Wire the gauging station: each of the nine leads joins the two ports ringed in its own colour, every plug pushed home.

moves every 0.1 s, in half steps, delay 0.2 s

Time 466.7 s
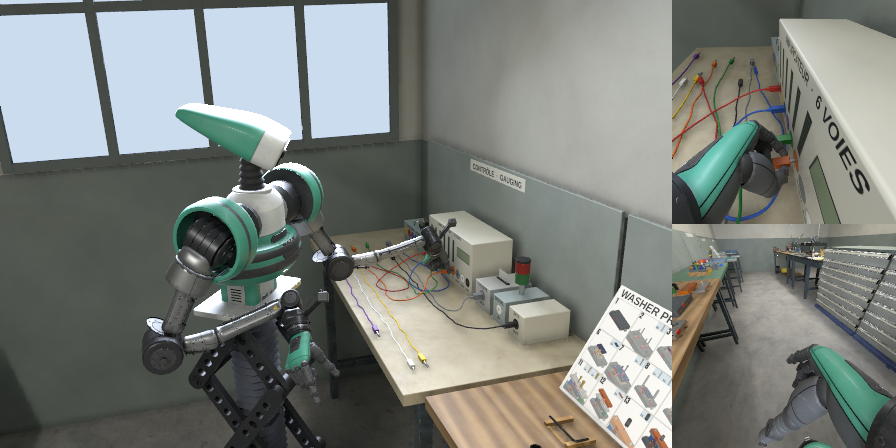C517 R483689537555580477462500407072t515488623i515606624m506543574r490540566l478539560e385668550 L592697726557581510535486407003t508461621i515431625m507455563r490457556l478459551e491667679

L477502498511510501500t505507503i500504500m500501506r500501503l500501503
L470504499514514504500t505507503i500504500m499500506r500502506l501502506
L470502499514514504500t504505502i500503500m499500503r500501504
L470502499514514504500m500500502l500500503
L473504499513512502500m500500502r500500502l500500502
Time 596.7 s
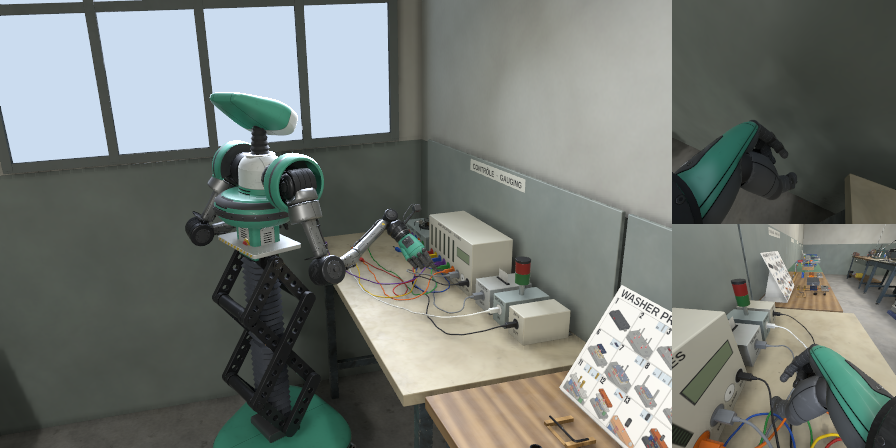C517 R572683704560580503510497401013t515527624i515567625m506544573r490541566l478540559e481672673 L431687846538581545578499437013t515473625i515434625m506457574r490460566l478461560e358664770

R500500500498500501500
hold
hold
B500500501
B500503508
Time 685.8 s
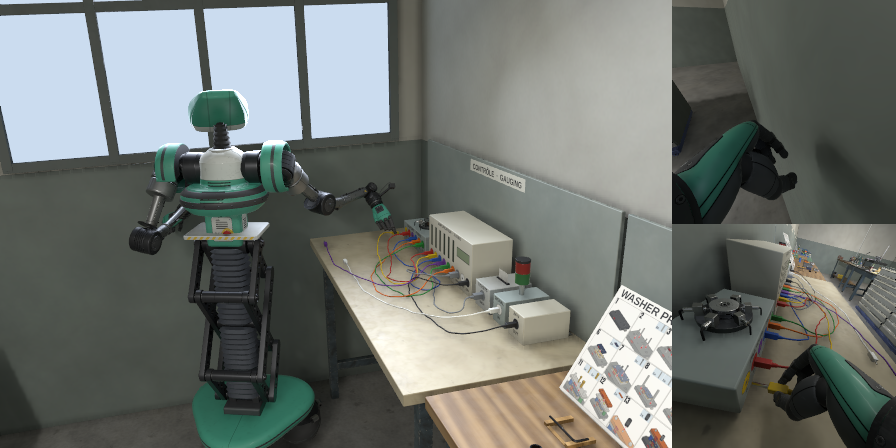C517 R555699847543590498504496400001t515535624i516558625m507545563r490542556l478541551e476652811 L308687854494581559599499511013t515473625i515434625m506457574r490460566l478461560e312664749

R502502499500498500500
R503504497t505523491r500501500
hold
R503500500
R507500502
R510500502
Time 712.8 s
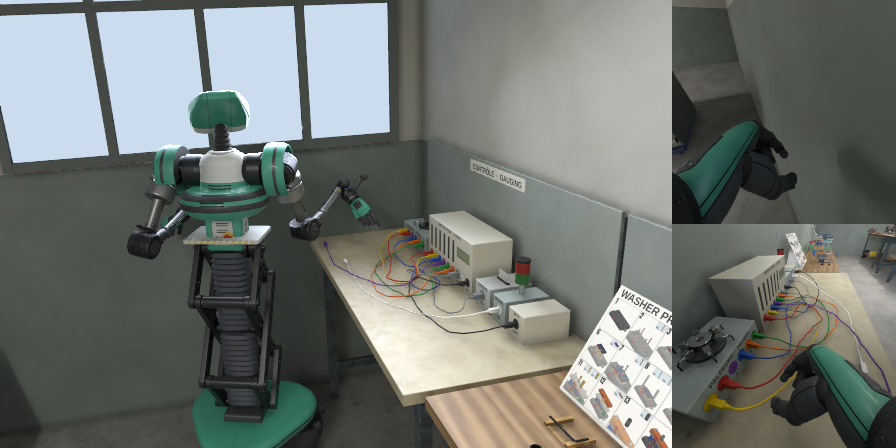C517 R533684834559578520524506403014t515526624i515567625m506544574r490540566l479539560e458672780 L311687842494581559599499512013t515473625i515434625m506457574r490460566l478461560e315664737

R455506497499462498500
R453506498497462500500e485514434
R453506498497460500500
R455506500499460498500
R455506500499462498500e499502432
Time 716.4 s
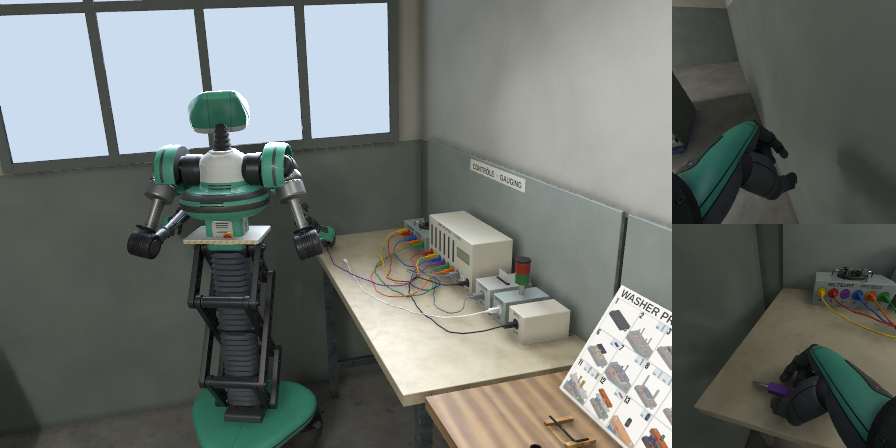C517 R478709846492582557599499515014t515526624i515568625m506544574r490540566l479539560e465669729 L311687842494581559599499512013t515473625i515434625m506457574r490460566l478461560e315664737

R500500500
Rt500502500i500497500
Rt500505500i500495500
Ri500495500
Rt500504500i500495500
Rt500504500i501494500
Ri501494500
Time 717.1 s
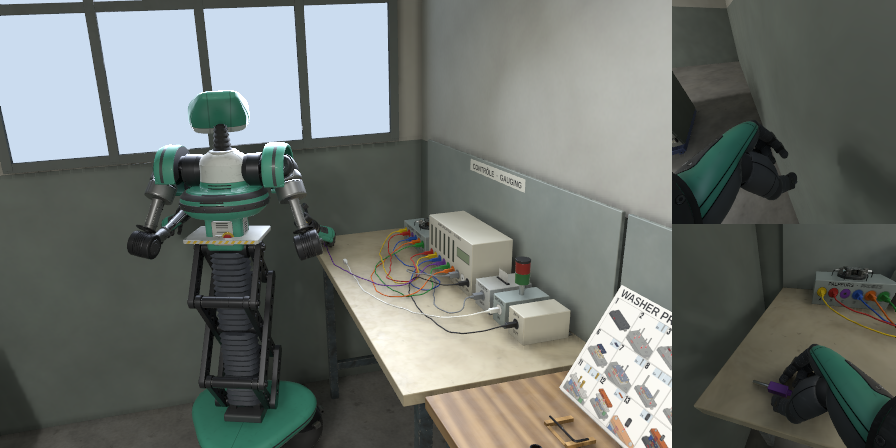C517 R478709846492582557599499515008t515531624i515563626m506544574r490540566l479539560e465669729 L311687842494581559599499512013t515473625i515434625m506457574r490460566l478461560e315664737

Rt500504500i501494500
Rt500504499i500494498r500500499
Rt501514495i502486494m500500497r500500497l500500498
Rt502523490i504478489l500500497
Rt503525490i505477489m500500497r500500497
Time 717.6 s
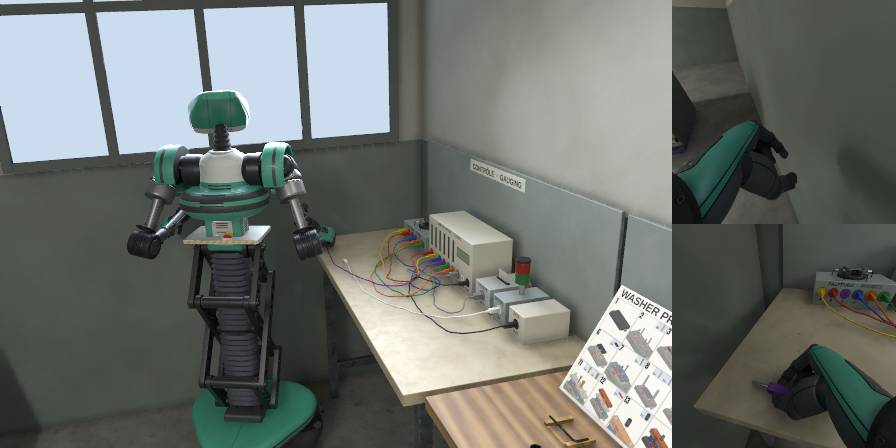C517 R478709846492582557599499515003t515533625i516558626m506544574r490540566l479539559e465669729 L311687842494581559599499512013t515473625i515434625m506457574r490460566l478461560e315664737

Rt503525490i504476489m500500497r500500497l501501497
Rm500500497r500500497
Rm500500497r500500497l501501498
Rm500500497r500500497l500500498
R500496500
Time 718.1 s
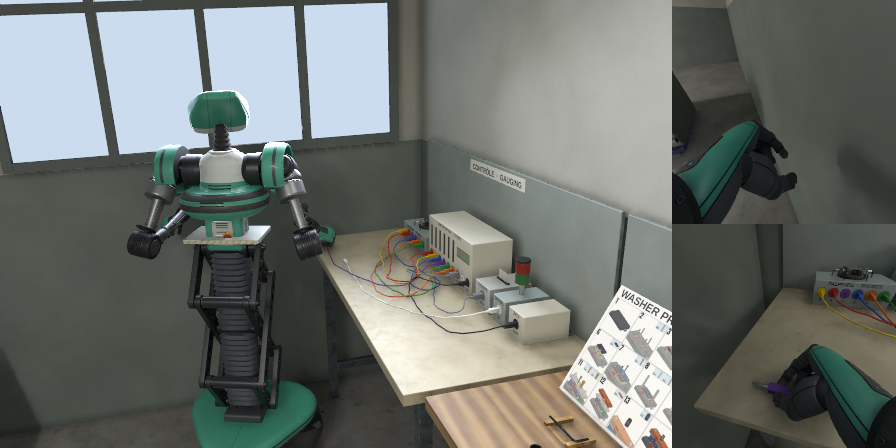C517 R478709846492582557599499515001t515534624i517557625m506544569r490540561l479540555e465669729 L311687842494581559599499512013t515473625i515434625m506457574r490460566l478461560e315664737

R500484500m500500497r500501497l500500498
R500466500
R503444500500506500500m500500497l500501498
R506430498500514500500e496508514
R523438493500524500500m500501498r499501499l500501499
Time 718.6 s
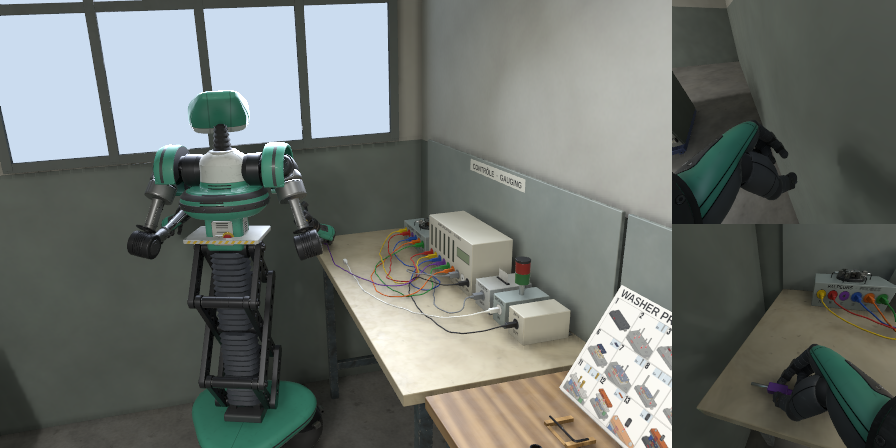C517 R478705846492582557599499515001t515534624i517557625m506544565r490541557l479540552e465669729 L311687842494581559599499512013t515473625i515434625m506457574r490460566l478461560e315664737

R544458486500532500500
R557474483500538500500
R558484482500538500500
R560488480499538498500e487510525
R562490480499538498500e492508528
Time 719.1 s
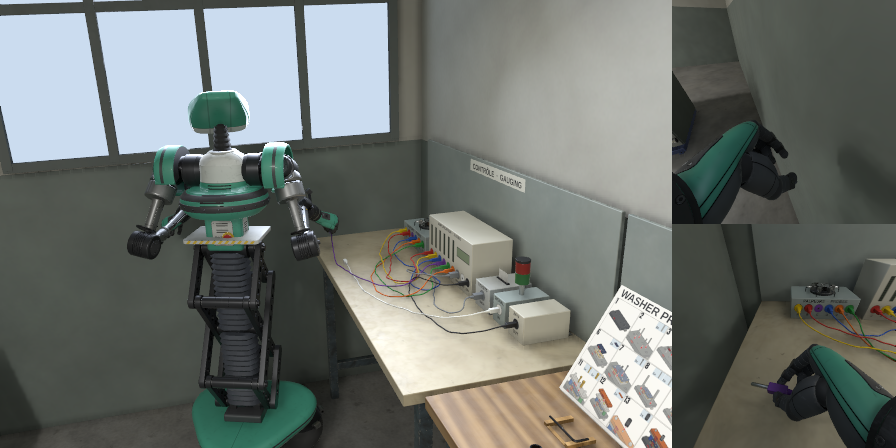C517 R488692843507581558599499489002t515534624i517557625m506545563r490542556l478541551e461672734 L311687842494581559599499512013t515473625i515434625m506457574r490460566l478461560e315664737

R561490482500538500500e492510531
R561492482500538500500t504524490r500501499e492510533
R561492482500538500500e504508536
R562490483500538500500e516504537
R562490483499538498500
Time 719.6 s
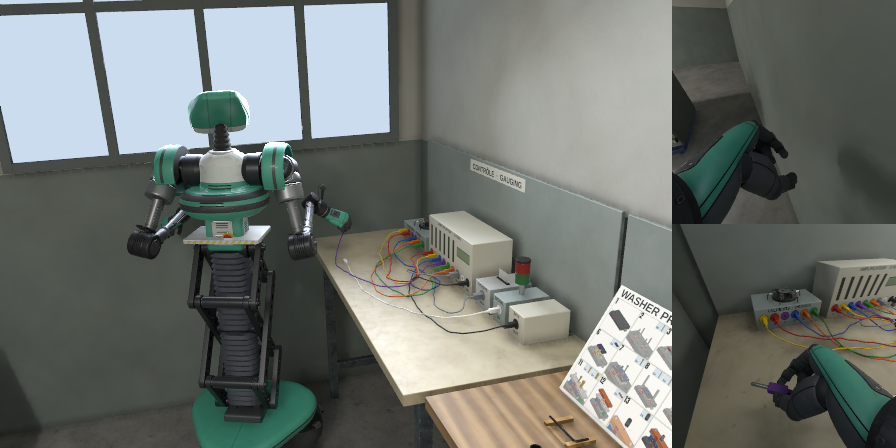C517 R504690837526581552590500457002t515535624i517557625m506545563r490542556l478541551e459674742 L311687842494581559599499512013t515473625i515434625m506457574r490460566l478461560e315664737

R562490483499538498500
R561492482500536500500
R561490482500536500500
R561490482500538500500e518498548
R562490483499538498500e523494551
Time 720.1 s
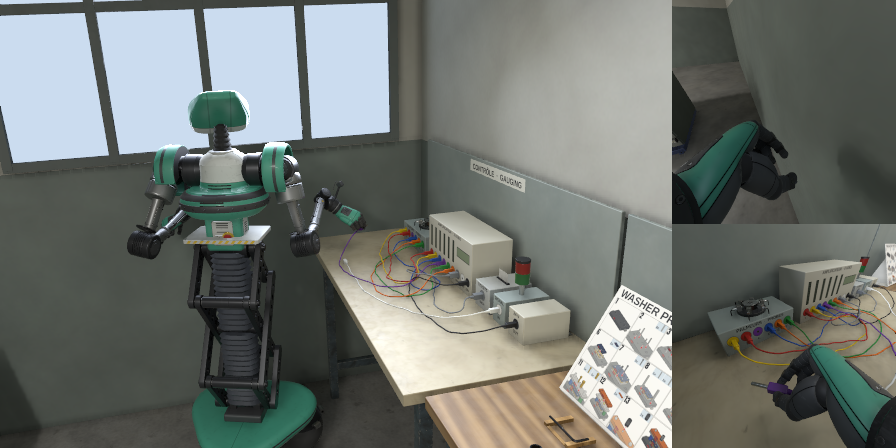C517 R521687832542581541571500429001t515535624i517557625m506545563r490543556l478541551e462675753 L311687842494581559599499512013t515473625i515434625m506457574r490460566l478461560e315664737

R563492485499538498500t505524491e523492551
R563494488500538500500e513492558
R563502488500538500500e513488560
R563510490500536500500e507486566
R566522493500532500500e507482566
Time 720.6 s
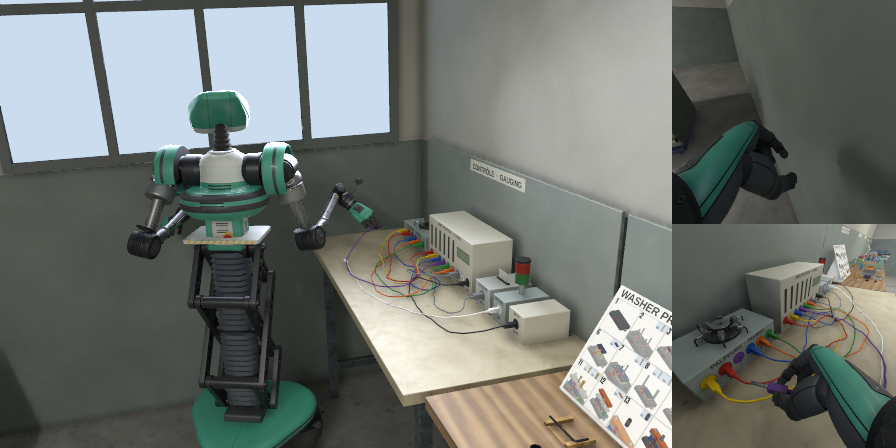C517 R538685827553581525543499410002t516535624i517557625m506545563r490543556l478541551e466673768 L311687842494581559599499512013t515473625i515434625m506457574r490460566l478461560e315664737

R564536500500528500500
R556542504
R545542506499506498500
R531536505
R518526503
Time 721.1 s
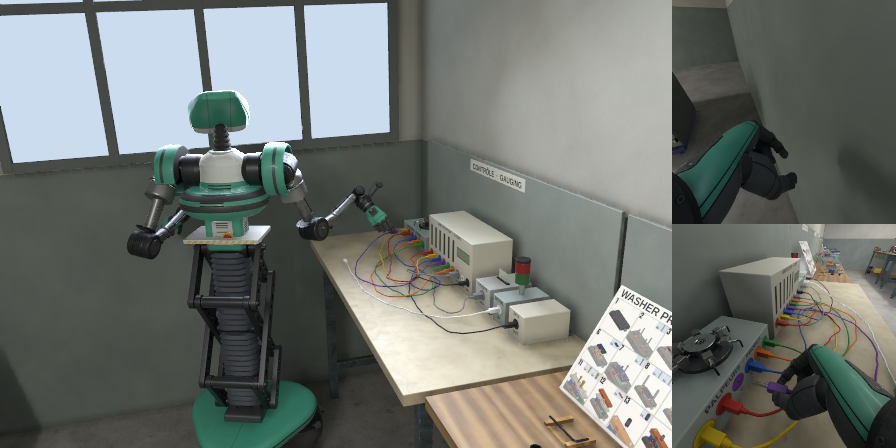C517 R554693826557581512522499402002t517535624i517557625m506545563r490543556l478541551e470668780 L311687842494581559599499512013t515473625i515434625m506457574r490460566l478461560e315664737

R508512501
hold
hold
R500500500
hold
R504498502501502502500
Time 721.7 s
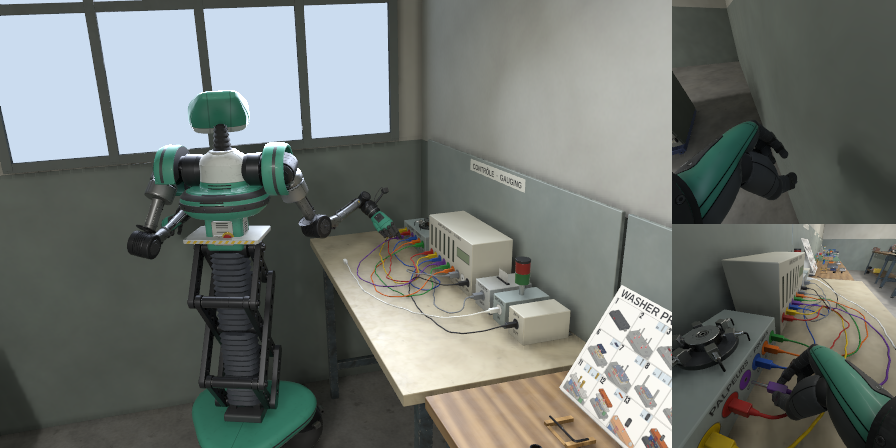C517 R557698827557581511521499402002t517535624i517557625m506545563r490543556l478541551e471668781 L311687842494581559599499512013t515473625i515434625m506457574r490460566l478461560e315664737

R508496503501504502500
R511498504501504502500
R514500504
R513500502
R510498502
R510498502
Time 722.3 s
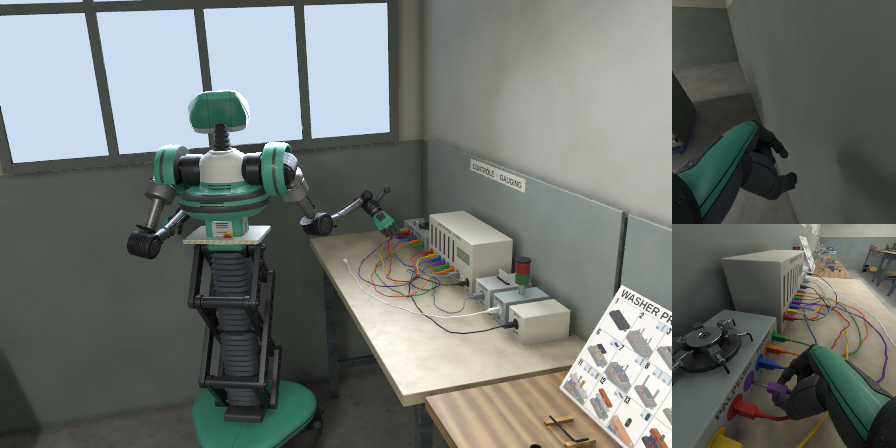C517 R560698828557582511519500402002t517535624i517557625m506545563r490543556l478541551e473666783 L311687842494581559599499512013t515473625i515434625m506457574r490460566l478461560e315664737

R510498502
R507498502
hold
hold
R500500500
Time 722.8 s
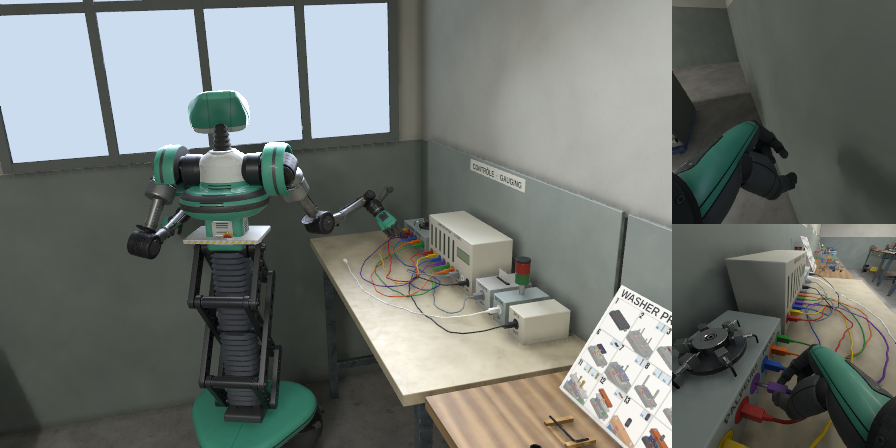C517 R562698828557582511519500402002t517535624i517557625m506545563r490543556l478541551e474665784 L311687842494581559599499512013t515473625i515434625m506457574r490460566l478461560e315664737

hold
R504500502
R510500502
R513500502
R514500504
hold
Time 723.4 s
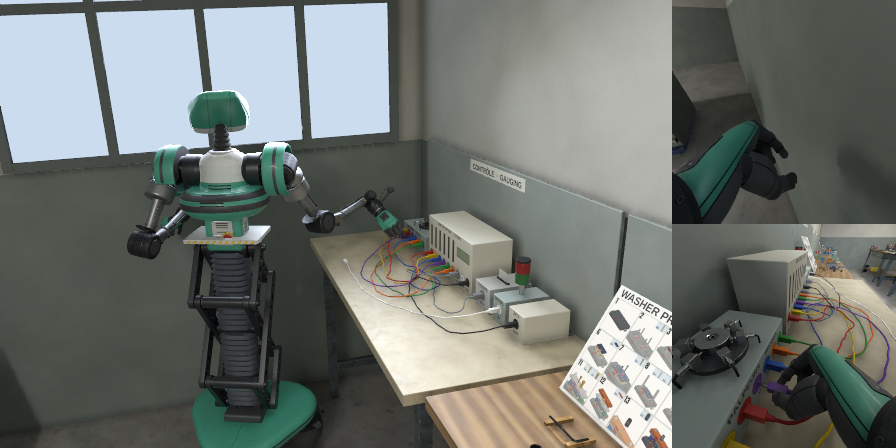C517 R563698828557582511519500402001t516535624i517558625m506545563r490543556l478541551e475664785 L311687842494581559599499512013t515473625i515434625m506457574r490460566l478461560e315664737

hold
hold
hold
R505500503503504500500t505529487i504471486
R508500506506508500500t507541475i508459473m500500501r500500501
R515500508508512501500t508543473i509457470
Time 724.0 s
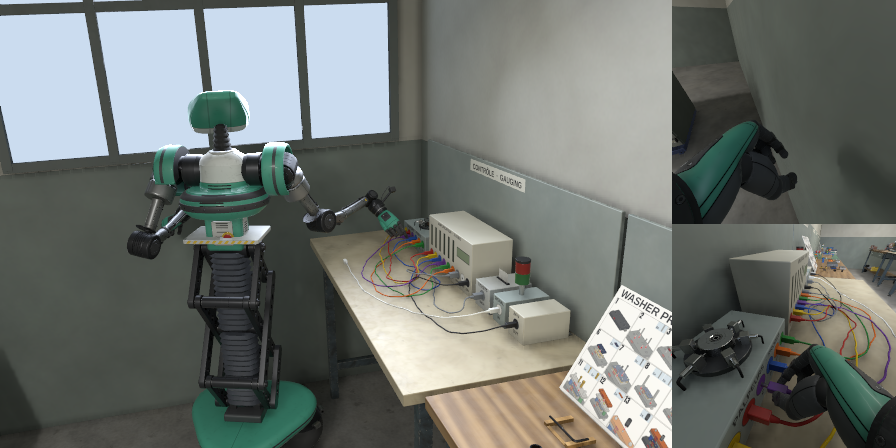C517 R564698829557582511519500402001t516535624i517557625m506545563r490543556l478541551e476663786 L311687842494581559599499512013t515473625i515434625m506457574r490460566l478461560e315664737

R518500508510514502500t508544473i510456469r500501500
R515500505507510502500t508541475i511453468m500500499
Rt509537477i512450466
Rt509535479i513448465
hold
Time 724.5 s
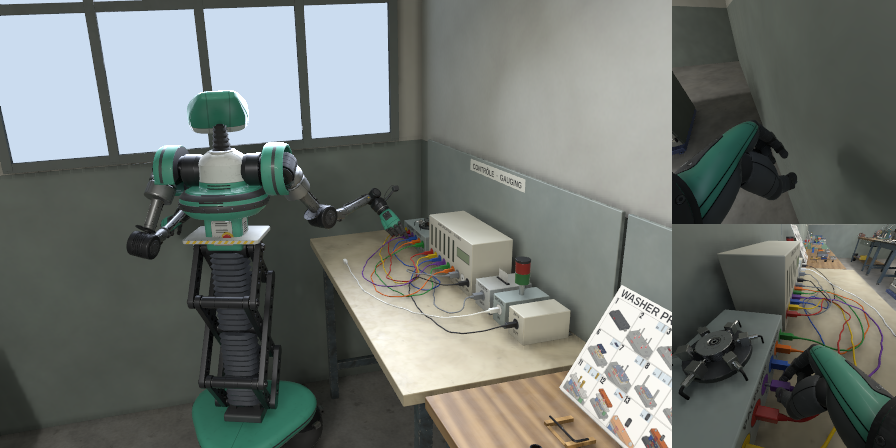C517 R566698830556582511510506401000t514542621i515563626m507545563r490543556l478541551e478660790 L311688842494581559599498512013t515473625i515434625m506457574r490460566l478461560e315664737

R511502501502500499500
R514500507504506499500
R516500510506510500500
R518500508506506500500
Rt509532480i514447464
hold
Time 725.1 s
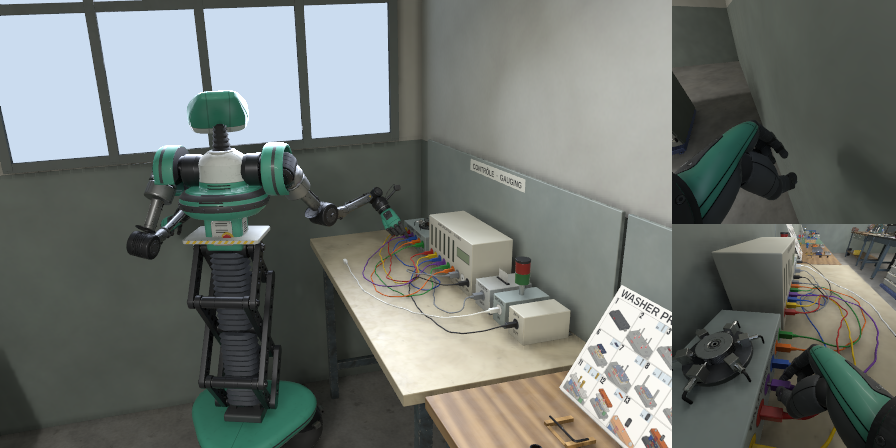C517 R567698831557582510505509401000t515543621i515565626m507545562r490543556l478541551e479658792 L311687842494581559599498512013t515473625i515434625m506457574r490460566l478461560e315664737

hold
R511500506503504500500
R516498510503506500500
R515498508503504500500t508530482
hold
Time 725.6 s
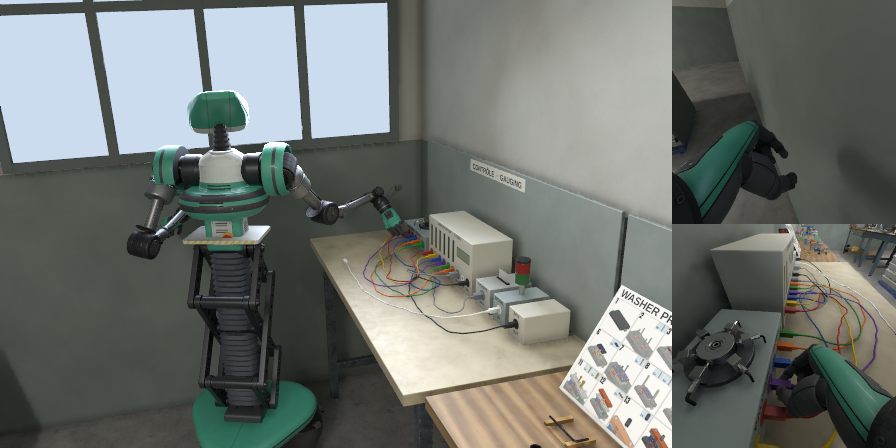C517 R568698832556582510503510401000t515545620i515566626m507545562r490543556l478541551e480656793 L311687842494581559599498512013t515473625i515434625m506457574r490460566l478461560e315664737

hold
hold
R514498507502500499500t508527484i514444463
R518500508
hold
hold
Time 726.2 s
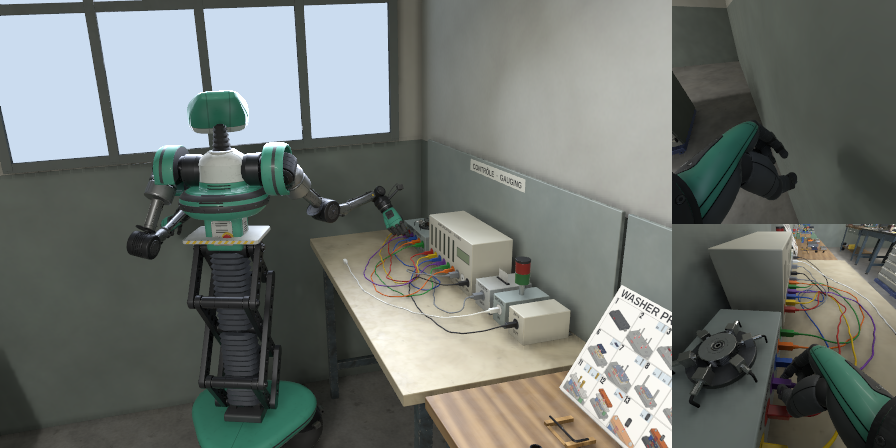C517 R568698832556582510502511401000t514547620i514568626m507545562r490543556l478541551e481655794 L311687842494581559599498512013t515473625i515434625m506457574r490460566l478461560e315664737

Rt507530480i513444467
hold
Rt505523486i509455479
R511500501t503507497i503482496
R509500498t501498501i500499500
R506502495t501498501i500501500
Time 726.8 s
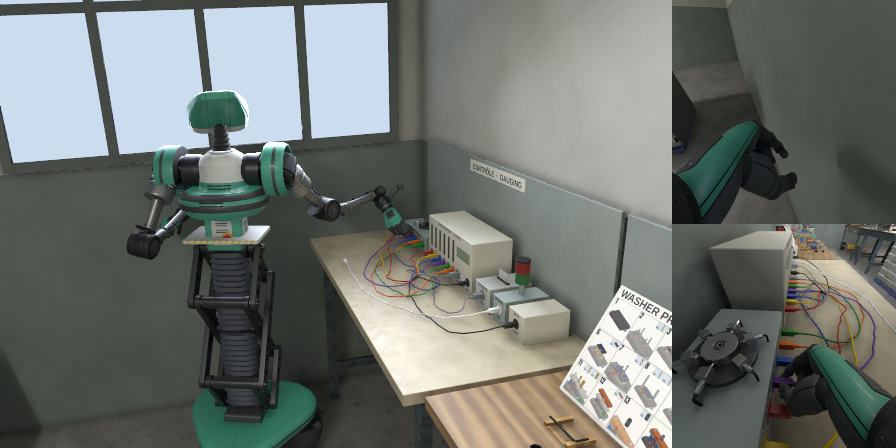C517 R569698833556582510502511401000t513548619i514569626m507545562r490543556l478541551e481655795 L311688842494581559599498512013t515473625i515434625m506457574r490460566l478461560e315664737

R503502492502500499500t502498500i500501499
R498502491t502498499i500502499
R494500490t502498499i500504499
R488492489i500502500
R479484491i500499500
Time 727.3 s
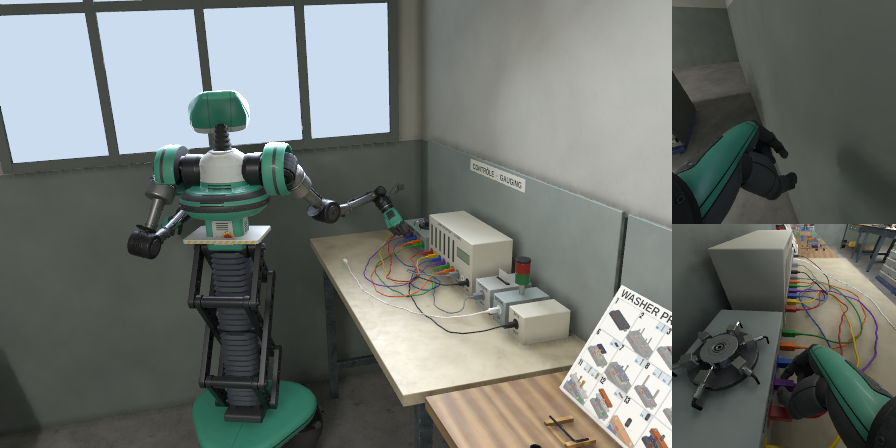C517 R569698831557582511502512401001t513542620i514571626m507545562r490543556l478541551e480657793 L311687843494581559599499512013t515473625i515434625m506457574r490460566l478461560e315664737

R464472492i500497501
R448466492
R435460492t500493502i501497500m500499504r500498503l500500502
R430460492t500489504i501497499m500498507r500499503l500499503e447528493
R433464492t500489504i500497499m500499508r500498506l501498506e448522498
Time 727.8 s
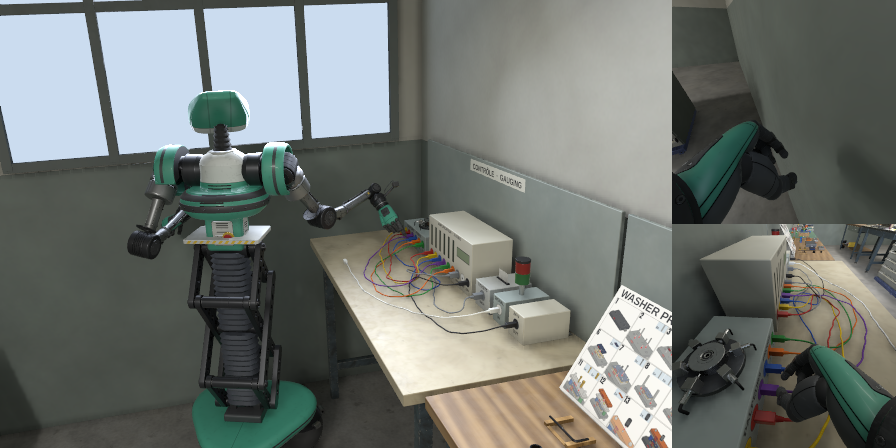C517 R560692829557581511502512401001t515542620i514570627m507545562r490543556l478541551e473663789 L311687842494581559599499512013t515473625i515434625m506457574r490460566l478461560e315664737

R439470494t500493503r500499504
R451476495497500500500t500496501i500498500m500500505r500500504l500500503
R462484496m500500502r500500502l500500502
R480490499m500500502r500500502l500500502
Rt501499500m500500502r500500502
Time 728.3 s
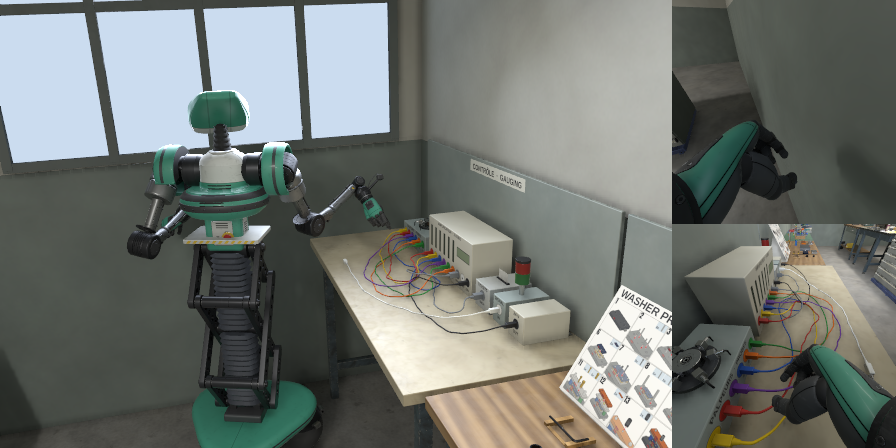C517 R545684827557582511502511401011t514529624i515567626m507543572r490541563l478540557e463668787 L311687842494581559599499512013t515473625i515434625m506457574r490460566l478461560e315664737

Rr500500502
Rr500499501l501500501
Rr500499501 B499500500
B492499500
B479498500
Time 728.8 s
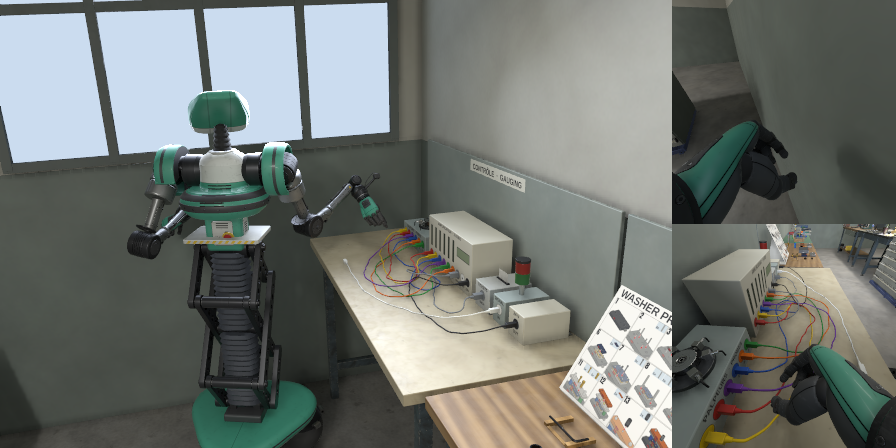C517 R543683827557582510502511401012t515528624i515566626m507543574r490540566l479539559e463668787 L311687842494581559599499512013t515473625i515434625m506457574r490460566l478461560e315664737

B464496500
B451495500
B442494500
B439494500
B440494500
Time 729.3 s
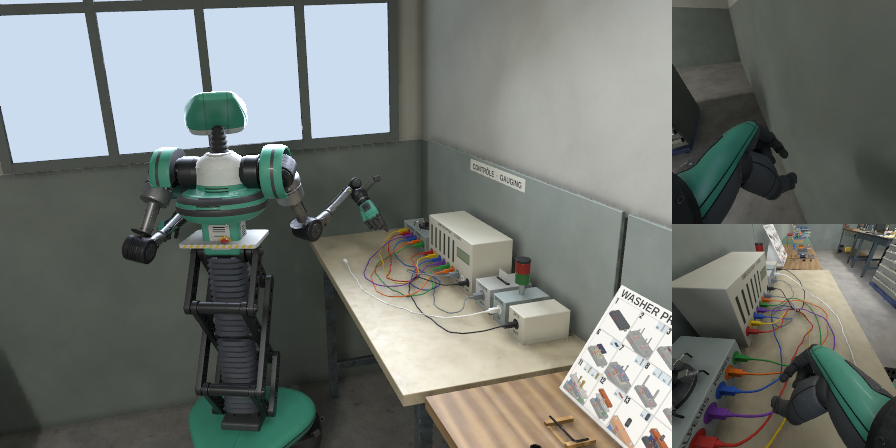C517 R542683808557582510502511401012t515528624i515566626m507543574r490540566l479539560e462668768 L310687823494581559599499512013t515473625i515434625m506457574r490460566l478461560e314664718

B446495500
B455496500
B468497500
B483498500
hold
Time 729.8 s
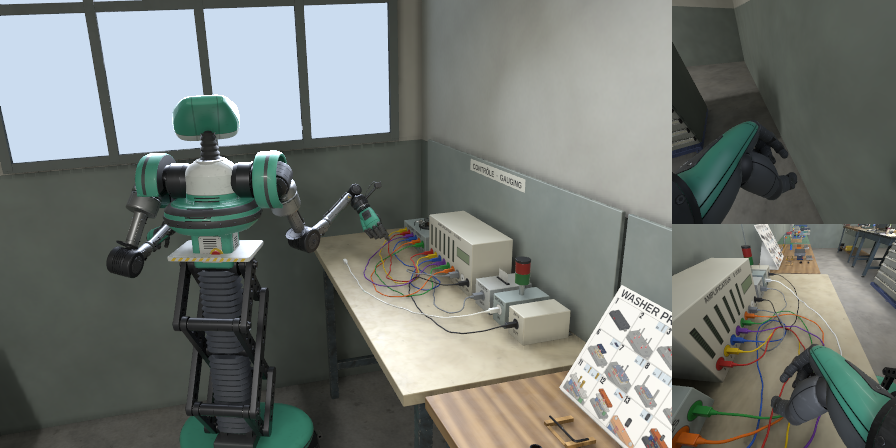C517 R541683781557581511502512401012t515528624i515566626m507543574r490540566l479539560e461668742 L309687796494580559599498512013t515473625i515434625m506457574r490460566l478461560e312664691

hold
hold
hold
hold
hold
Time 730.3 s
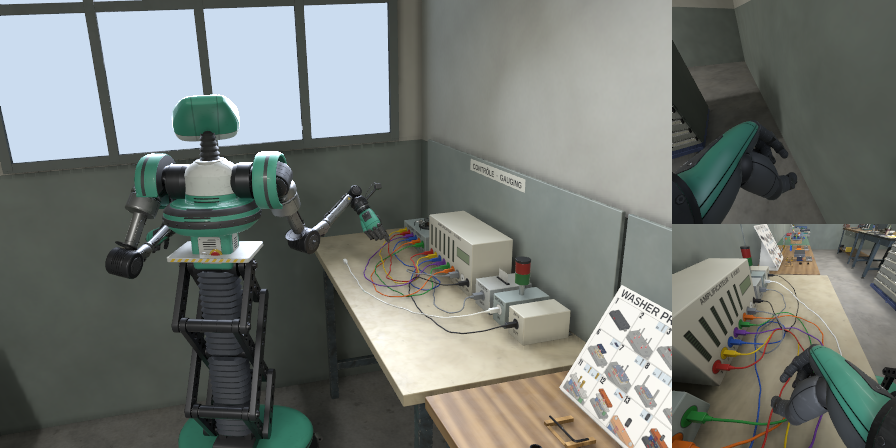C517 R541683782557582510502511401012t515528624i515566626m507543574r490540566l479539560e461668741 L309688797494581559599499512013t515473625i515434625m506457574r490460566l478461560e312664691

hold
hold
hold
hold
R485502497500494500500t500499501i500501500
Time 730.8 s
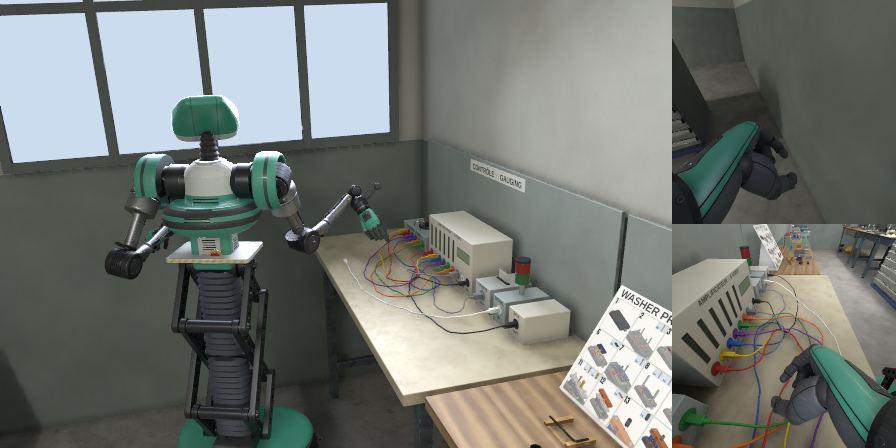C517 R541683781557582510502511401012t515528624i515566626m507543574r490540566l479539560e461668741 L309688796494581559599499512013t515473625i515434625m506457574r490460566l478461560e312664690

R469504495500486500500
R462506496499476498500t500499500
R465506496497468497500
R468508496497464497500
R471506494499462498500
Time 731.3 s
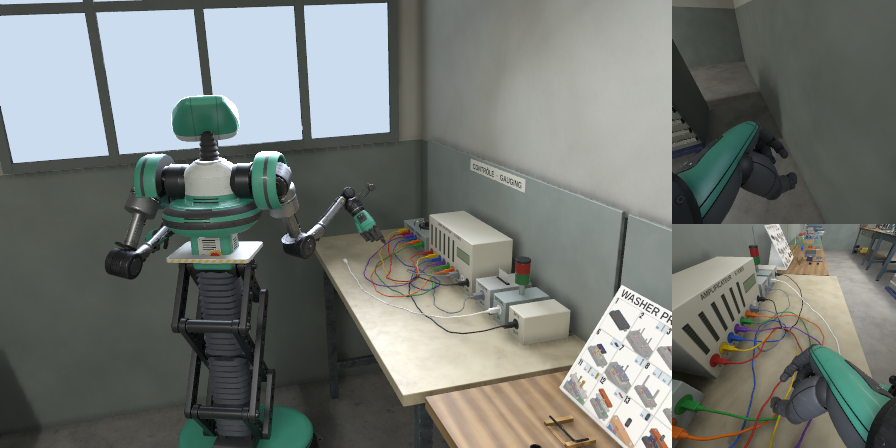C517 R534684780555581518518510402013t515527624i515567626m507543574r490540566l479539560e455672733 L309687796494581559599499512013t515473625i515434625m506457574r490460566l478461560e312664690

R474506494499462498500
R475504495499464496500
R475506495499464496500e488510434
R473506497499462498500e494508431
R475506495499462498500e505504427
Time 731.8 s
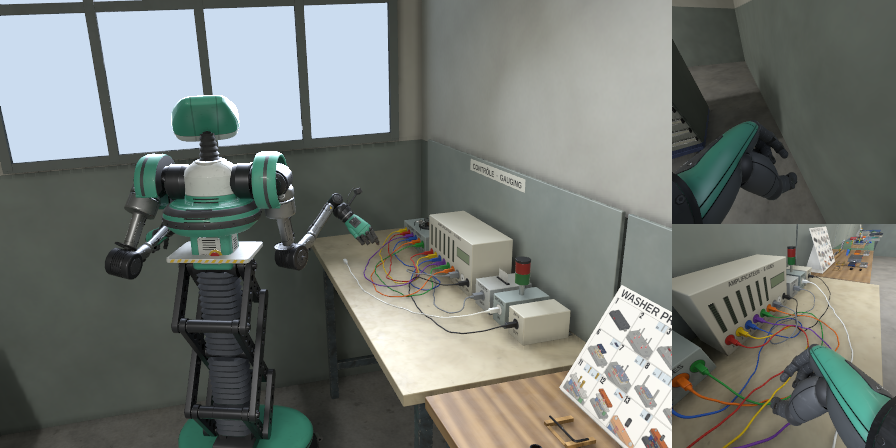C517 R527686780549580535549508413014t515526624i515567626m507543574r490540566l479539560e450676718 L309687796494581559599499512013t515473625i515434625m506457574r490460566l478461560e313664690

R475506495499462498500e519498421
R476504494497464497500e532490417
R476504497499462498500e537484418
R476506497499462498500e537480420
R475506495499462498500e525478425
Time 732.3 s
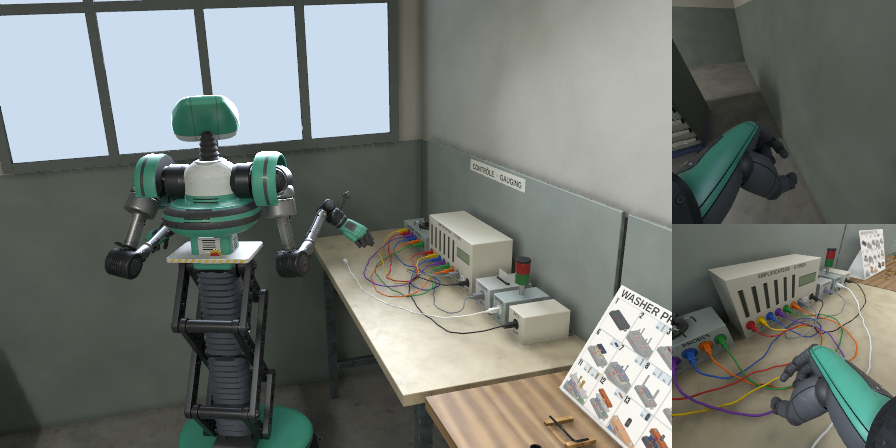C517 R520687779536580547575505434014t515526624i515567626m507543575r490540566l479539560e455675697 L309687796494581559599499512013t515473625i515434625m506457574r490460566l478461560e312664690

R475504495500462497500e513478433
R476504497500462497500e507478438
R477506498499464498500e508476442
R477506498497464497500e511470446
R477506498497462497500e514468446
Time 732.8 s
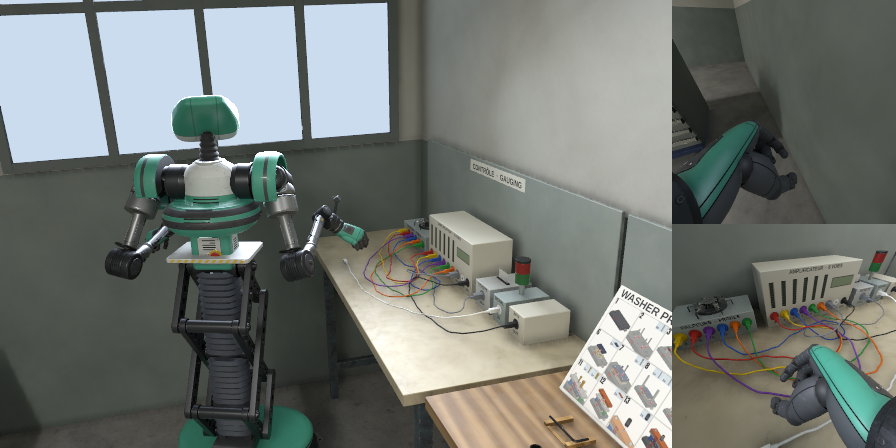C517 R513689779520580556593503463014t515526624i515567626m507543575r490540566l479539560e459669680 L309687796494581559599499512013t515473625i515434625m506457574r490460566l478461560e312664690

R476508500499462498500e516468449
R476508500500462497500e519466452
R476510500500462497500e523462456
R474514501499462498500e524462461
R473518502499466498500e524466469
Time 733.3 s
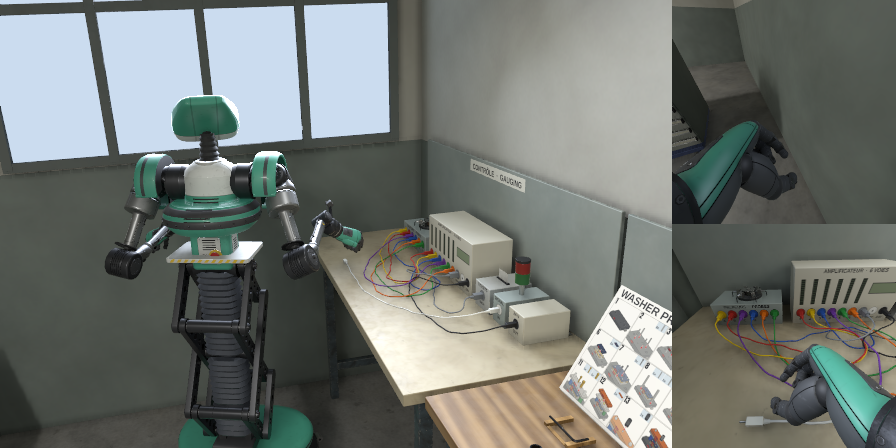C517 R506691779502581559600500496014t515526624i515567626m507543575r490540566l479539560e464660668 L309687796494581559599499512013t515473625i515434625m506457574r490460566l478461560e312664690

R471532509499474498500
R472542514499484498500
R482540513
R491530511
R497516505
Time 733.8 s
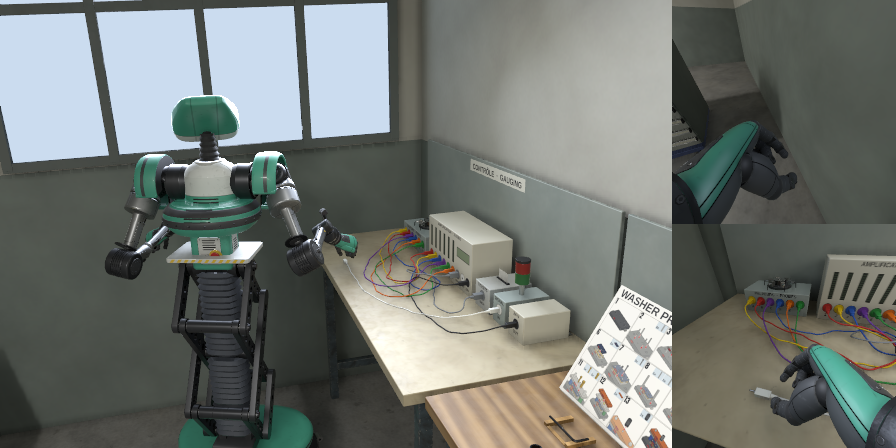C517 R500699781492582557599499516014t515526624i515567626m507543575r490540566l479539560e467657664 L309687796494581559599499512013t515473625i515434625m506457574r490460566l478461560e312664690

hold
R500500500
hold
R500502503
R504508510501498502500
R506516519501496502500
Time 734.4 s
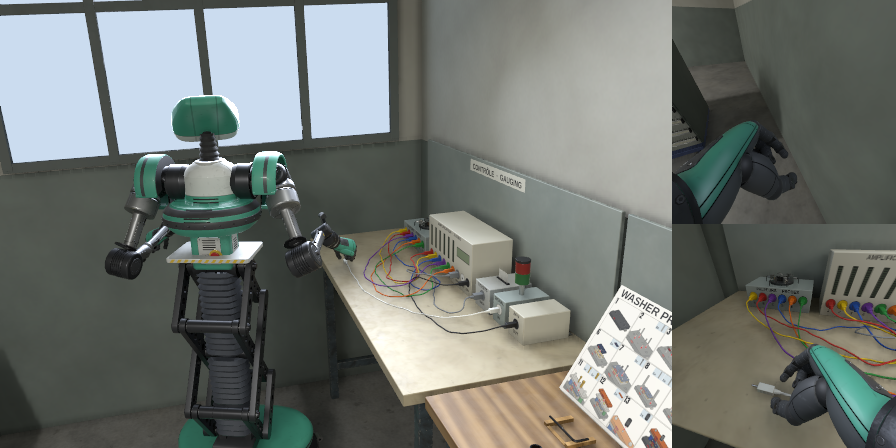C517 R499702782492582557599499516014t515526624i515567626m507543575r490540566l479539560e465659666 L309687796494581559599499512013t515473625i515434625m506457574r490460566l478461560e312664690

R507524523500494500500e519506518
R504530523500494500500e517506520
R502524517
R501518510
R500508503
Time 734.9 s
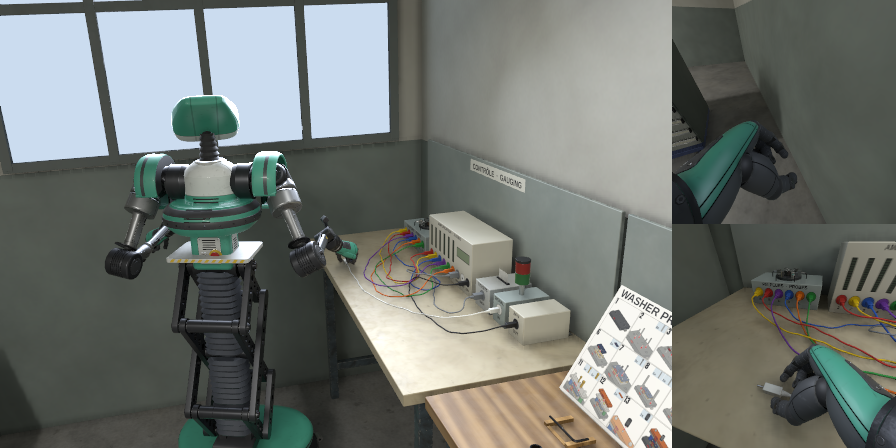C517 R500708787489582557598499520014t515526624i515567626m507543575r490540566l479539560e468660670 L309687796494581559599499512013t515473625i515434625m506457574r490460566l478461560e312664690

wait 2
R500500500
Rt500503500i500496500
Rt500505500i500494500
Ri500494500
Rt500504500i501494500
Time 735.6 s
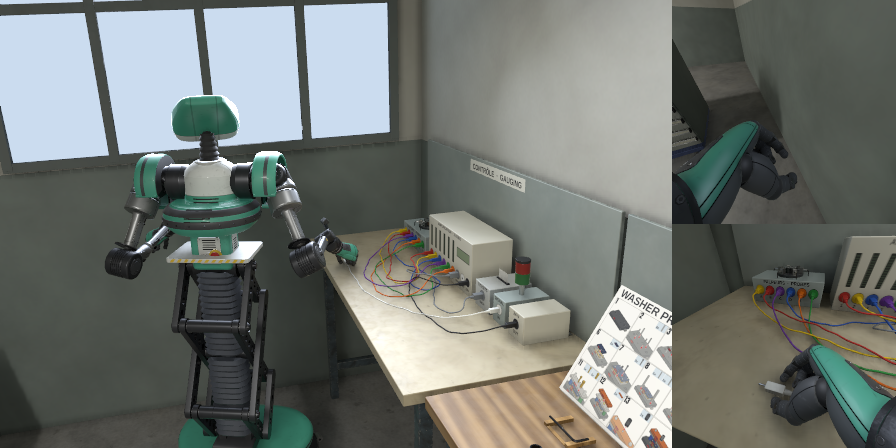C517 R500709788489581557598499520011t515528624i515565626m507543574r490540566l479539560e468661671 L309687796494581559599499512013t515473625i515434625m506457574r490460566l478461560e312664690

Rt500504500i501494500
Rt500504500i501494500
Rt500501500i500497499
Rt501510497i502489496m500500498r500500499l500500499
Rt501519493i503481492m500500497r500500497l500500497
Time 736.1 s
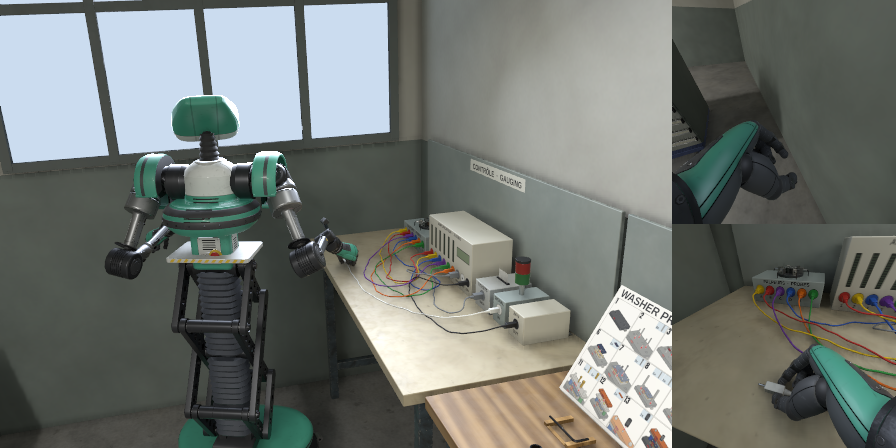C517 R500709787489581557598499520003t515532625i516558627m507543575r490540566l479539560e468661671 L309687796494581559599499512013t515473625i515434625m506457574r490460566l478461560e312664690

Rt501515495i502486495m500500497
Rt501511497i502489496m500500497r500500497l501500497
Rt501510497m500500497r500500497
Rm500500497r500500497l501501498
Rm500500497r500500497l500500498
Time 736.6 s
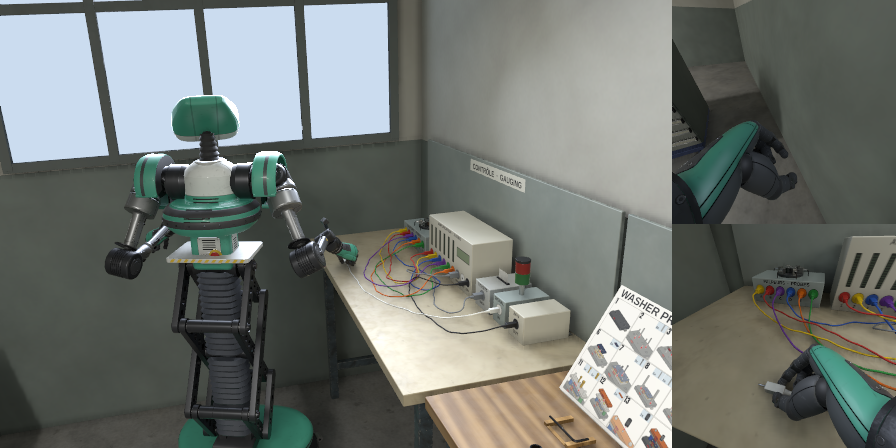C517 R500709788489582557598499520002t515533624i516557626m507543570r490540562l479539556e468661671 L309687796494581559599499512013t515473625i515434625m506457574r490460566l478461560e312664690

hold
R500496500m500500497r500501497l500500498
R500482500
R500464500m500500497l500501498
R505440496500506500500
R511426488500514500500m500501498r499501499l500501499e502494493
